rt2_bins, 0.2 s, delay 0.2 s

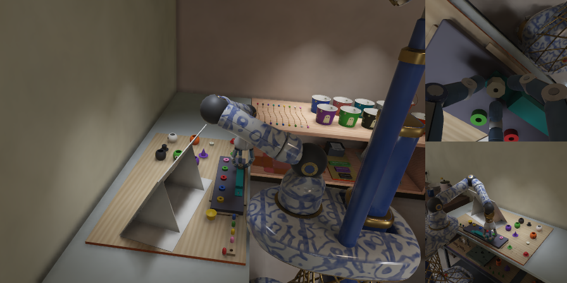R 260 -345 64, 1 0 -100, -19 98 0, 33, tips 0 -24 147, 21 12 147, -22 12 147. Base. Camera 289 825 787, 8 -88 -47, -99 -12 6

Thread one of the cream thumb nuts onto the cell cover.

0 128 128 128 126 128 213 194 128 128 128 128 128 128 128 128 128 128 128 128
